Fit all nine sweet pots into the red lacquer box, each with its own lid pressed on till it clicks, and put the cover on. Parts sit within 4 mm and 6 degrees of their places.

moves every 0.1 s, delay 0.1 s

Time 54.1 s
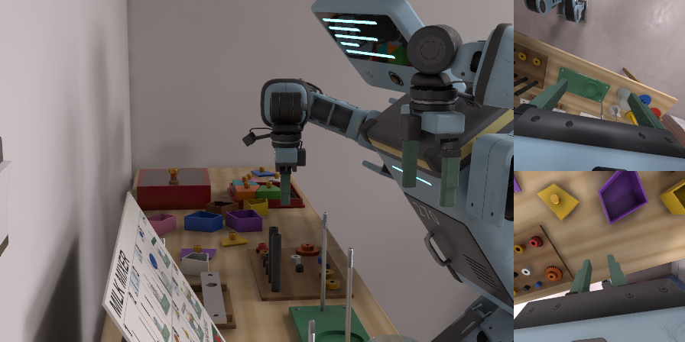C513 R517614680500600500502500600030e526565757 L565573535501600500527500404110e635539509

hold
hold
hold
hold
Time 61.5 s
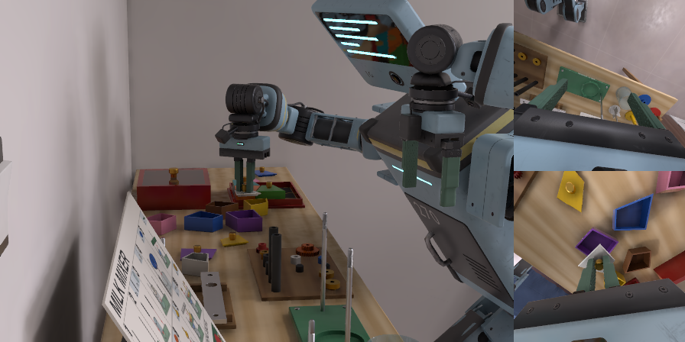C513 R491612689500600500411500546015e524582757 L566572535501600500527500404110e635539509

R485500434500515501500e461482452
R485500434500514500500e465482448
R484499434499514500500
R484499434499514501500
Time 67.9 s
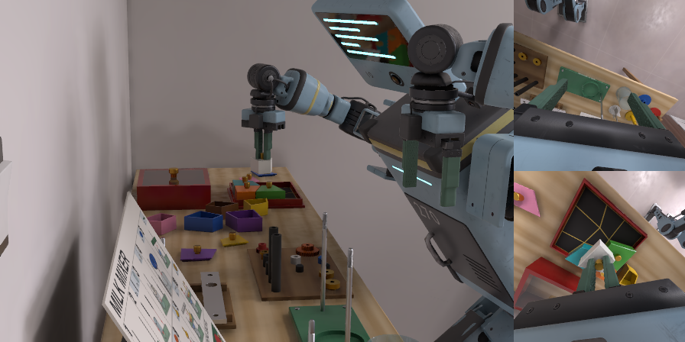C513 R506606765500600500580499439015e573582784 L566572535501600500527500404110e635539510

hold
hold
hold
hold
hold
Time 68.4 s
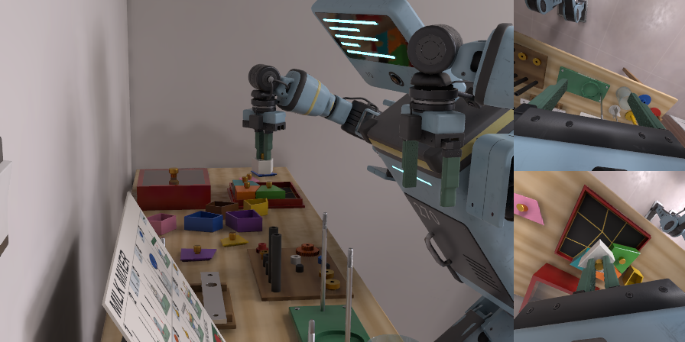C513 R506606766500600500578500438015e574583784 L566573535501600500527500404110e635539510

hold
R502505499e506496500
R503510498e510496501
R504512497e510498501
R504511497e507498500
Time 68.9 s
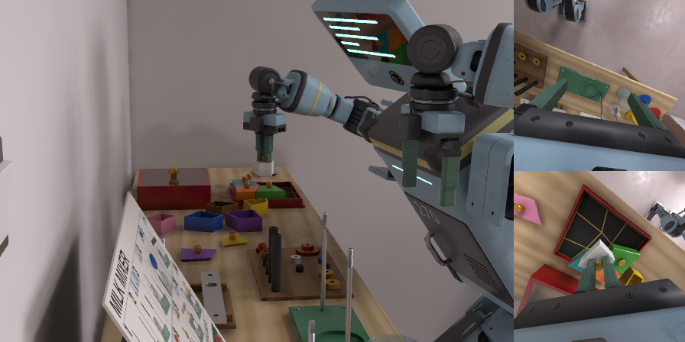C513 R507609766500600500578500438015e576581784 L566573535501600500527500404110e635539509

R502509499
R500508500
R500508500
R500509500
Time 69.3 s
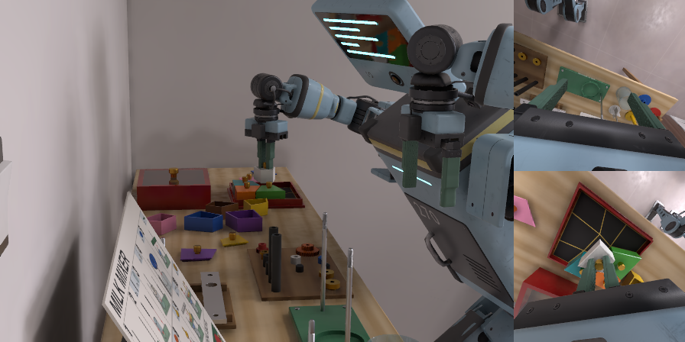C513 R507613765500600500578500438015e578581784 L566573535501600500527500404110e635539510

R500509500
R500509500
R500509500
R500509500
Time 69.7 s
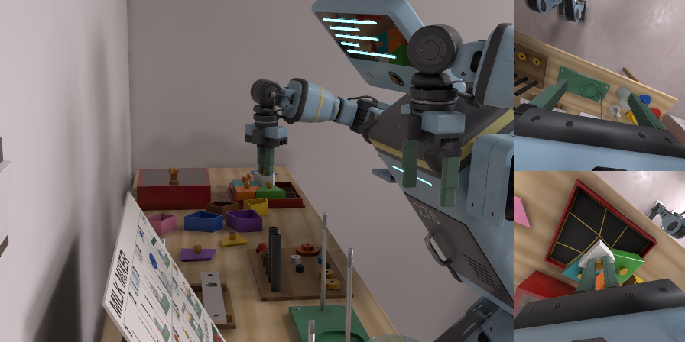C513 R507618765500600500578500438015e579581784 L566573535501600500527500404110e635539510

R500509500
R500509500
R500508500
R500506500
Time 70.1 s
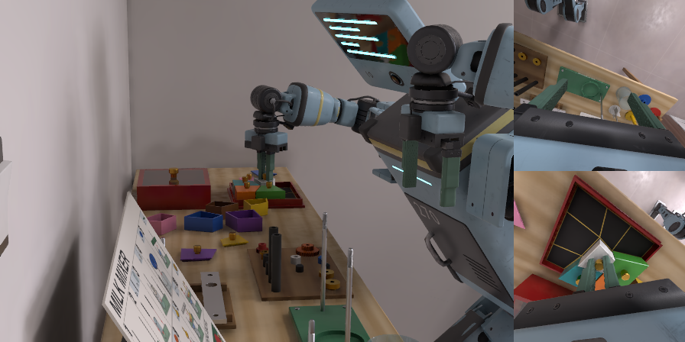C513 R507622765500600500578500438015e580581784 L566573535501600500527500404110e635539510

R501504500
R500503500
hold
hold
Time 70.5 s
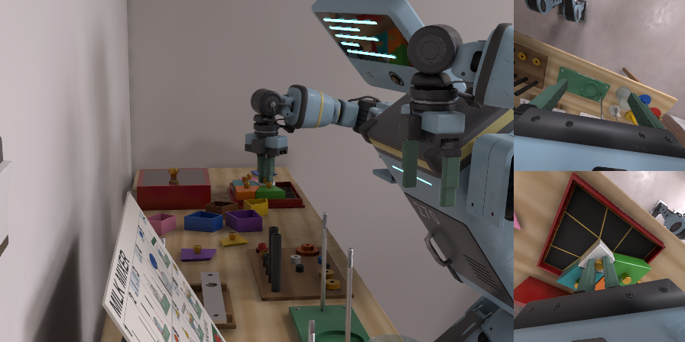C513 R507623765500600500578500438015e580581784 L566573535501600500527500404110e635539510

hold
R500500500
R500500500500500500510
R500499500500500500506
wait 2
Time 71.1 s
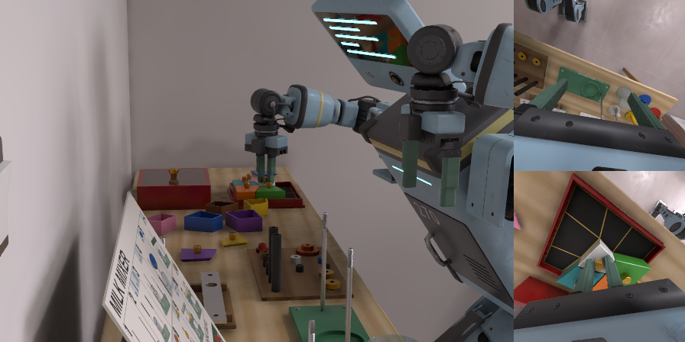C513 R507622765500600500578500438021e580581784 L566573535501600500527500404110e635539510

hold
R500497500
R500493499500500500509
R499485498
R499480495500498500500
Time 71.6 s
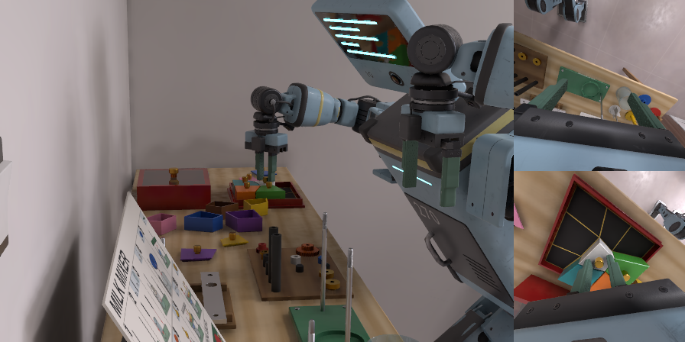C513 R507619765500600500578500438030e580580784 L566573535501600500527500404110e635539510

R496484482500493500500
R492492467500488500500
R488498452500482500500
R486500441500478500500
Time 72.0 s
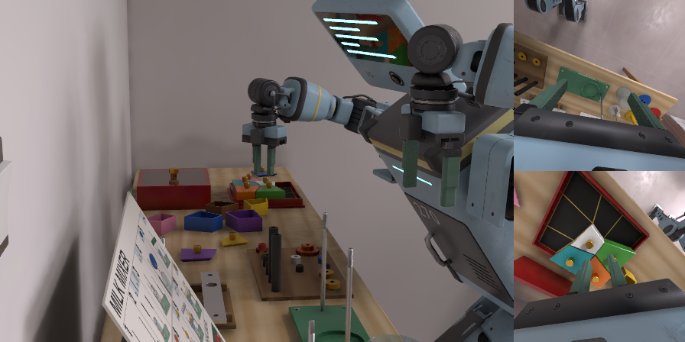C513 R504614748500600500590501456030e571580783 L566572535501600500527500404110e635539510

R485500436499476500500
R484500435499476500500
R484500435500476500500
R485501435500476500500e444497477
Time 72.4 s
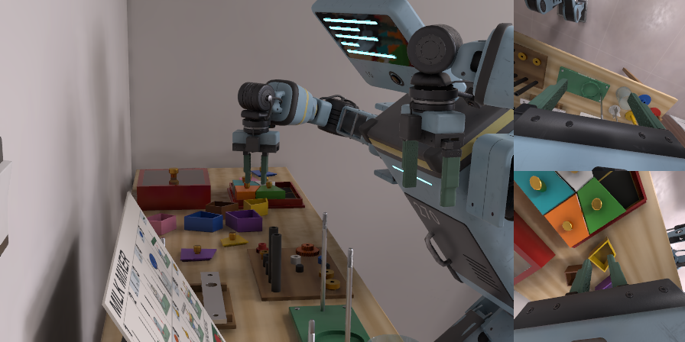C513 R498614720500600500600500491030e550580777 L566572535501600500527500404110e635539510

R485500435500476500500e446493472
R484499435499476500500e446494464
R484500434499476500500e448498460
R485502435499476500500e452499456
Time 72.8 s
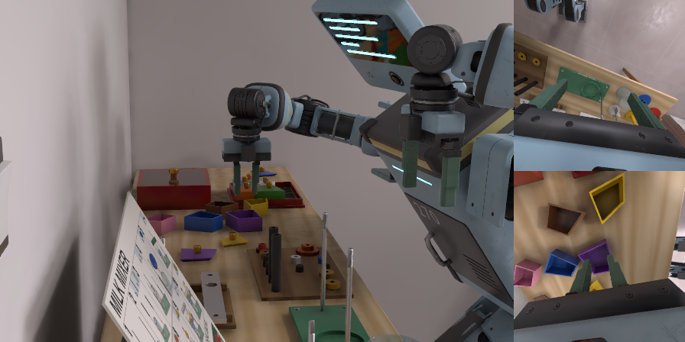C513 R493614695500600500597500523030e527578761 L566572535501600500527500404110e635539510

R485506437500477500500e457500454
R486510442500479500500e464503455
R490512455499484500500e475504464
R493512470499489501500e486504478
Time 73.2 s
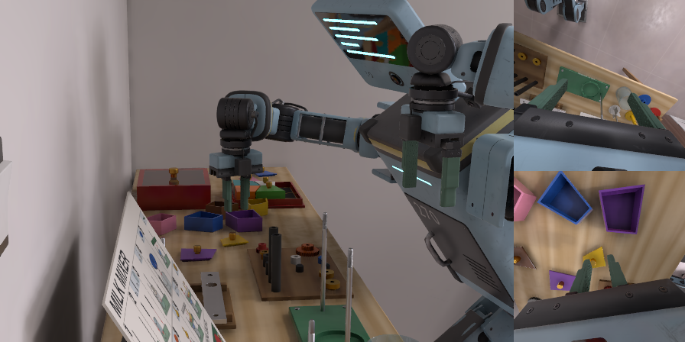C513 R488619669500600500585500553030e513578741 L566573535501600500527500404110e635539510

R496507486499494501500
R499503496
hold
R500500500
hold
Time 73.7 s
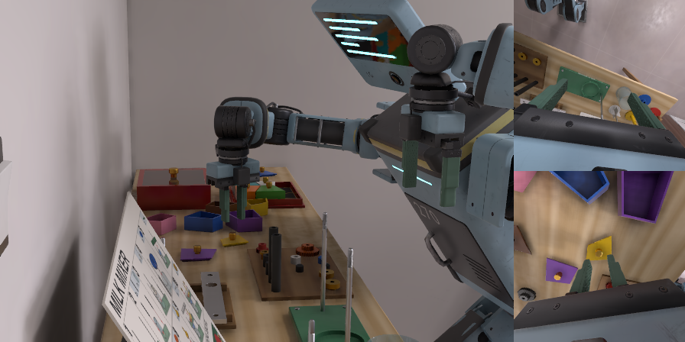C513 R487620667500600500583500556030e511579738 L566573535501600500527500404110e635539510

hold
R500505501
R499511501
R499514501
R500514501
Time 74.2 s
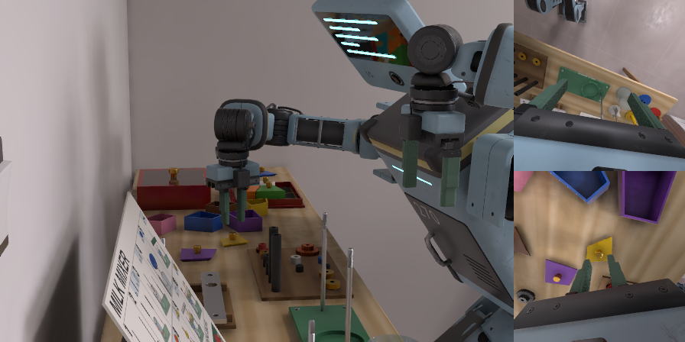C513 R487623667500600500583500555030e511581739 L566573535501600500527500404110e635539510

R500514501
R500514500
R500512500
R500509500
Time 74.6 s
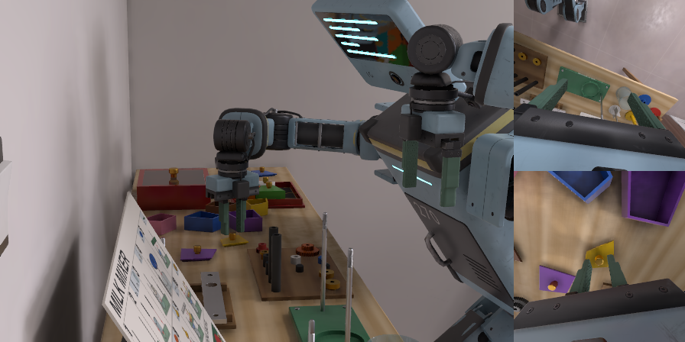C513 R487630667500600500583500555030e511584739 L566573535501600500527500404110e635539510

R500506500
R500504500
R500502500
hold
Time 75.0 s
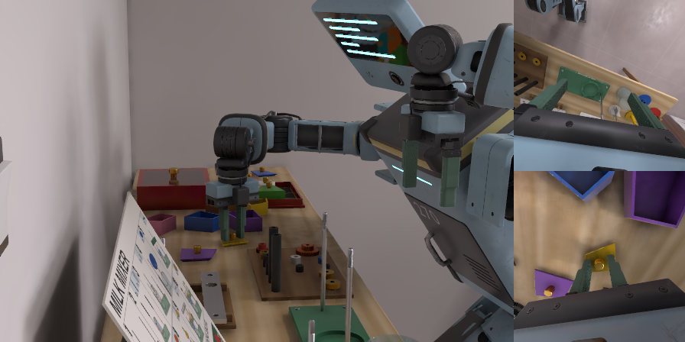C513 R487632667500600500583500555030e512584740 L566573535501600500527500404110e635539510

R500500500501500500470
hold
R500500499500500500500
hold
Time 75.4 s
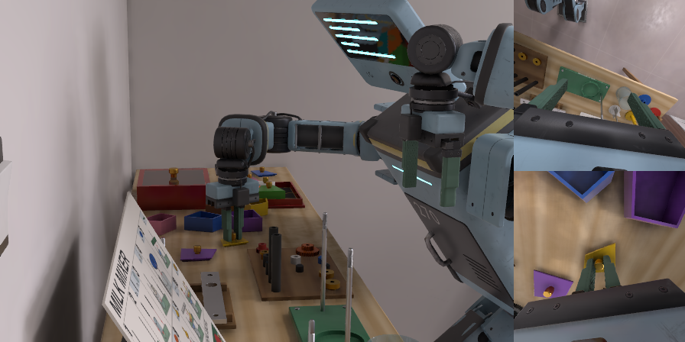C513 R487632667500600500583500555015e511584739 L566573535501600500527500404110e635539510

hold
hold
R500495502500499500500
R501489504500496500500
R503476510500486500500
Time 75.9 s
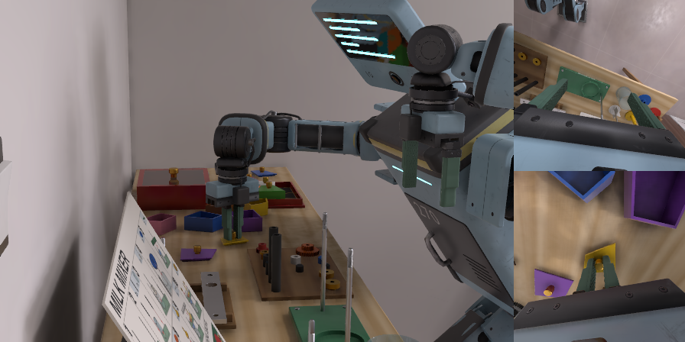C513 R487628668500600500580500560015e512584740 L566573535501600500527500404110e635539510

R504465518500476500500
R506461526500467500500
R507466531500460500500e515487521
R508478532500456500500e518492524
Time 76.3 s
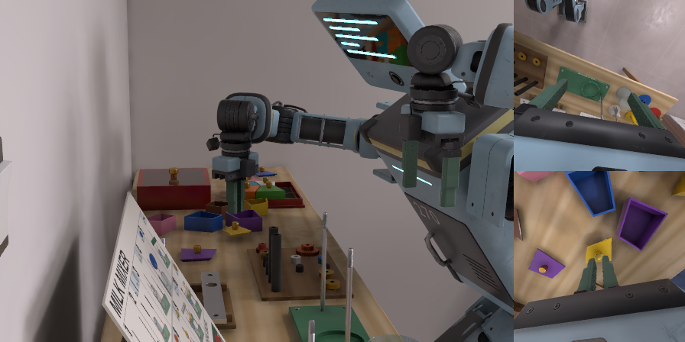C513 R489614678499600500547501588000e516578747 L566573535501600500527500404110e635539510

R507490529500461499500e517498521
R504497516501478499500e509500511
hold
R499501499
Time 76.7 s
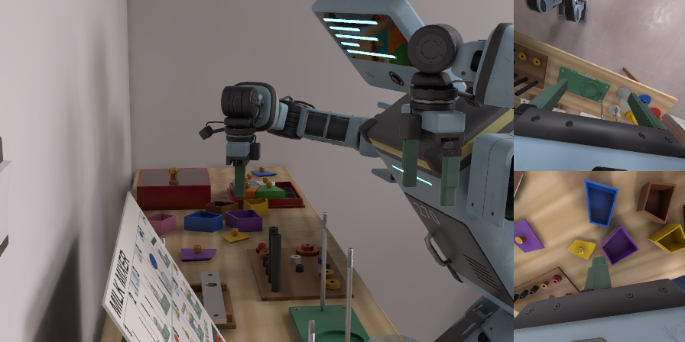C513 R491612686500600500513500599000e520577753 L566573535501600500527500404110e635539510

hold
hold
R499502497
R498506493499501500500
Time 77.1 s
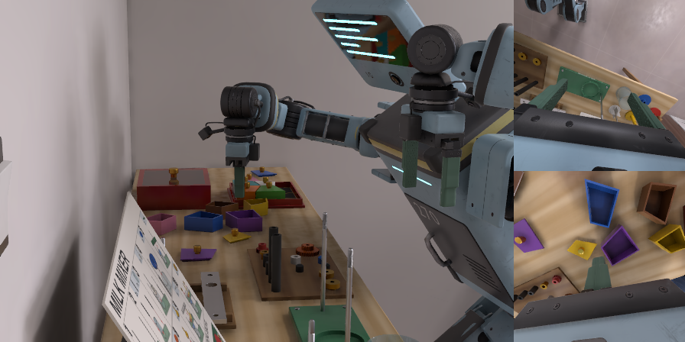C513 R491612685500600500513500599000e520577753 L566572535501600500527500404110e635539510

R496512485499502500500
R494517479500503500530
R494517479500503500500
R495513483500503500500
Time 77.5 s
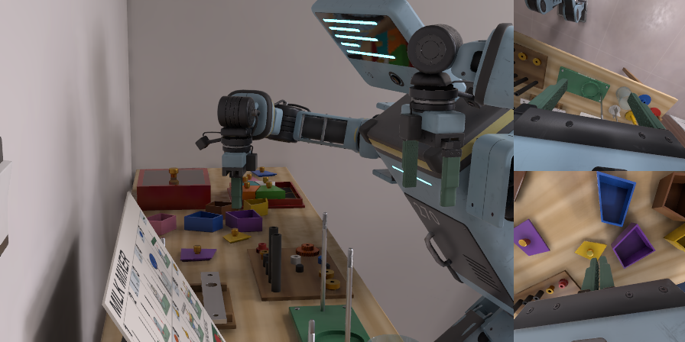C513 R489618677501600500517500599019e516580747 L566573535501600500527500404110e635539510

R497507491
hold
R500500500
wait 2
R500506499
